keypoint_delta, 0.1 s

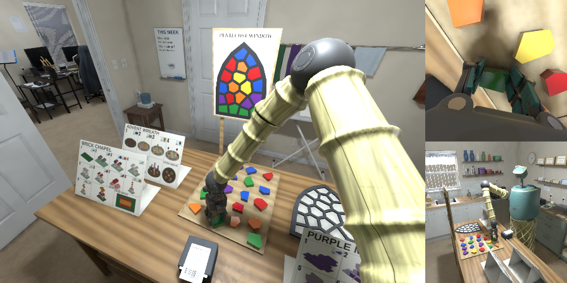R 14 730 477, 0 100 0, 93 0 37, 52. Base. Head 0 33. Camera 1627, 0 55 83, 100 0 0

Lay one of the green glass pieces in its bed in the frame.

R500488500510500504490500496 B500500500 E501500
